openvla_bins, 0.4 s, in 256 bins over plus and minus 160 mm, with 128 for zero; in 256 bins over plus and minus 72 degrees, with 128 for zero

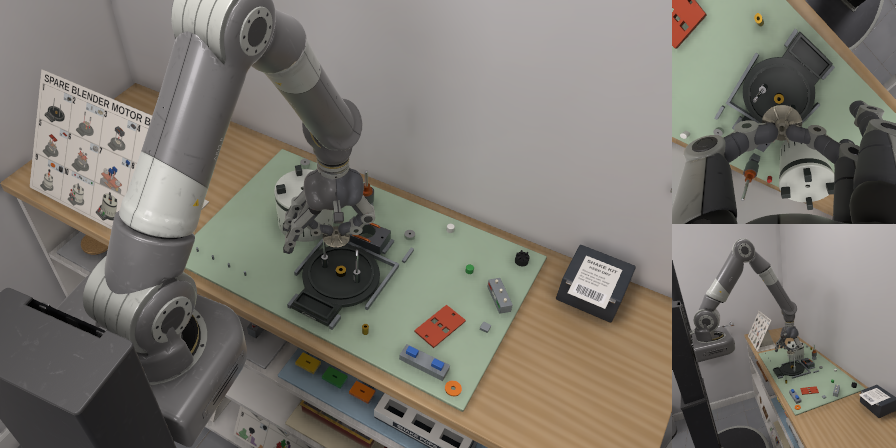R -3 17 1413, 1 68 73, -100 5 -2, 9, tips 0 -20 158, 30 94 176, 0 13 160, -30 95 176. Base. Camera 1197, -2 -68 -73

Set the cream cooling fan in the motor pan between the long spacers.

134 170 168 128 127 126 0 128 128 128 128 128 128 128 128 128 128 128 128 128 128 128
